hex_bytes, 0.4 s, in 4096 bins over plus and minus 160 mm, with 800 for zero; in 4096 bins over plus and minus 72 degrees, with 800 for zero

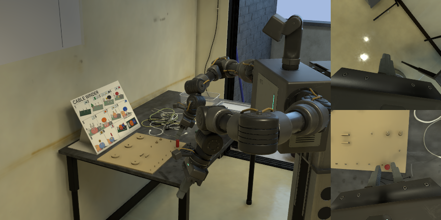R 67 851 1954, -42 90 9, 22 0 98, 29. L 52 722 1178, -42 91 -5, -12 0 99, 0. Base. Camera 925, 0 34 94, 100 0 0

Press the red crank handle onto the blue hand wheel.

7EF81183B800800800BBE800800800800800800FFF800800800
